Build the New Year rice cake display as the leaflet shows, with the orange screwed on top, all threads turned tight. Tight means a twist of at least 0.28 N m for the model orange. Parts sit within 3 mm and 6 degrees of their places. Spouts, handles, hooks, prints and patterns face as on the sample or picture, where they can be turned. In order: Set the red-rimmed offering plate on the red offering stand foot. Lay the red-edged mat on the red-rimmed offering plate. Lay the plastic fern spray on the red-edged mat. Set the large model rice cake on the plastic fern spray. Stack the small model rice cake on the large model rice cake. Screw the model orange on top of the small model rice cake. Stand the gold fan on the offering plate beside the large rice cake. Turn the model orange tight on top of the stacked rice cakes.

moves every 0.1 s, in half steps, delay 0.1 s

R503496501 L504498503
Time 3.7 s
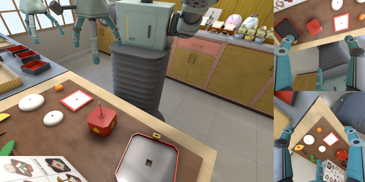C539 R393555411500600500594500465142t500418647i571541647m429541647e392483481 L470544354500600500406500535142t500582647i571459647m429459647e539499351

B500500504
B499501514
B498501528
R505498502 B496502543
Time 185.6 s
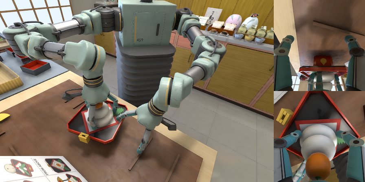C539 R467604337500600500510500600104t500438647i551528647m448530647e405545368 L504615328464592513514519403142t500582647i571459647m429459647e572553373

Ri503502499
Rt500501500 Lm501502500
R502496504
hold
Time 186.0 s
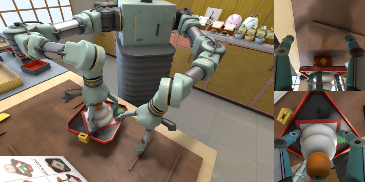C539 R467604337500600501510499600111t500436647i555531647m445531647e405545368 L504615328464592513514519403142t500582647i571459647m428459646e572553373

Rm500500499 Lm502502501
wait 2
R501490502t500505500i496498500m503498500
R501480502500496500500t500512500i490494500m510494500 Lm503501502
R501470502500478500500i489494500m511494500
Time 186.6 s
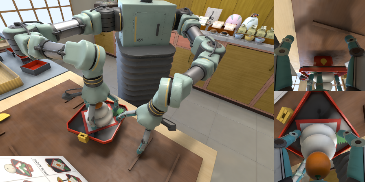C539 R467604337500600501510500599109t500437647i554531647m446531646e405545368 L504615328464592513514519403142t500582647i571459647m428459646e572553373

R502462504500452500500t500497500i490494500m511494500
R502460504500416500500t500502500 Lm504502502
R502460504500384500500t500504500i493496500m507496500
R501462502500364500500t500510499i492496499m508495499
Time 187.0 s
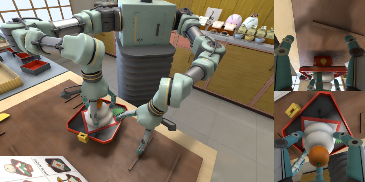C539 R467599337500600501489499599088t500441647i543525647m458524646e405541368 L504615328464592513514519403142t500582647i571459647m428459647e572553373

R501462502500354500500t500501500i497499500m502499500
R501462502500352500500t500506500i501500500m504498500 Lm504502501
R503462501500352500500t500512500i501500500m504498500
R503468501500352500500t500512500m504498500
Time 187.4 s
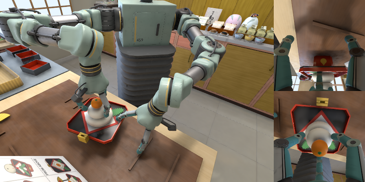C539 R467593337500600500422500563077t500448647i538523646m463521646e405534369 L504615328464592513514519403142t500582647i571459647m429459647e572553373

R501474502500352500500t500512500m504498500
R501482502500352500500t500505500m504498500
R501488502500352500500t500503500i498499500m502499500
R501492502500352500500t500515495i478487494m519488493
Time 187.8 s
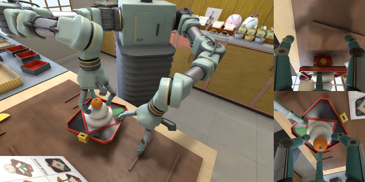C539 R467589337500600500401500486063t500463647i539523646m468519646e405529369 L504615328464592513514519403142t500582647i571459647m429459646e572553373

R501494502500352500500t500502500i497498500m501499500 Lm504502502
R501496502500352500500i497498501
R503496501500354500500i503502502m493505503
R501498502500370500500
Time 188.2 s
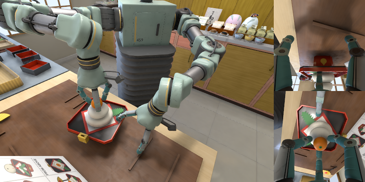C539 R467589337500600500443500418050t500468646i531518646m473515645e405525370 L504615328464592513514519403142t500582647i571459647m429459646e572553373

R501498502500394500500
R501498502498432501500
hold
hold
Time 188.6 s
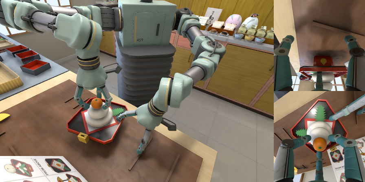C539 R467589337500600500503500400054t500466647i531518646m470517647e405523370 L504615328464592513514519403142t500582647i571459647m429459646e572553373

R502496504500498500500
hold
hold
R501496502t500505500i496498500m505497500 L502500504
R498498501
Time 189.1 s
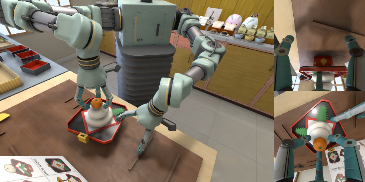C539 R467588337500600500509500400054t500466647i531518646m470517647e405523370 L504615328464592513514519403142t500582647i571459647m429459646e572553373

Rt500505500
R498500501500504500500t500505500i497498500m505497500 L502500504m504503502
R501500502500530500500t500505500i497498500m505497500
R501500502500562500500t500505500i497498500m505497500
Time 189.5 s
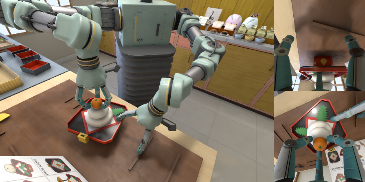C539 R467589337500600500508500400043t500472647i527516646m475514647e405523371 L504615328464592513514519403142t500582647i571459647m429459646e572554373

R503498503500598500500t500505500i497498501m501500500
R503498503500624500500t500500499i499500501 Lm505502502
R502498504500640500500t500513494i484491493m517489491 Lm505502502
R501498502500646500500t500525487i470483481m532480479
